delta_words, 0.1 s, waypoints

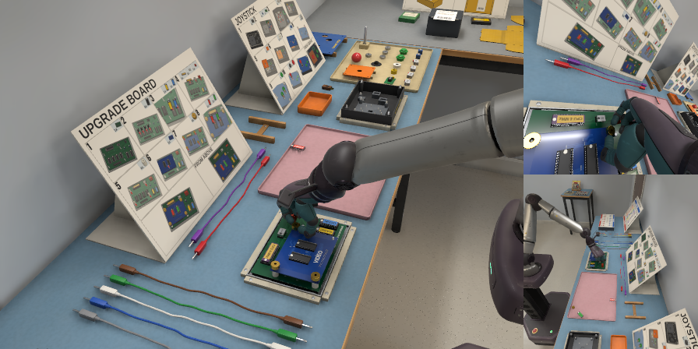R 52 665 759, 2 100 -1, -55 1 84, 10, tips 17 29 106, 18 65 108, 6 44 66, -10 42 58, -22 41 52. Base. Camera 693, -2 57 82, 100 3 0

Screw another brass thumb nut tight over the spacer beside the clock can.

R right 0 ccw 31 tipleft 1 close 1t500501500i500501500m500500508r500497506l500499505 B500500500
